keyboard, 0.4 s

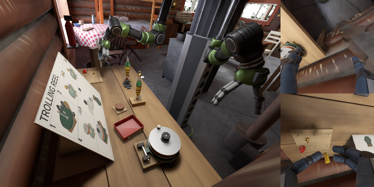R -235 346 803, -26 89 -38, 56 -19 -81, 23, tips 0 -21 130, 12 20 131, -12 20 131. L 387 284 354, -8 96 -26, 96 1 -26, 126, tips 0 75 145, 12 -74 147, -12 -74 147. Base. Camera 1318, 5 59 81, 100 -9 0

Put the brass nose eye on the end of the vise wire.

R> a55 f48 w23 e8 j1
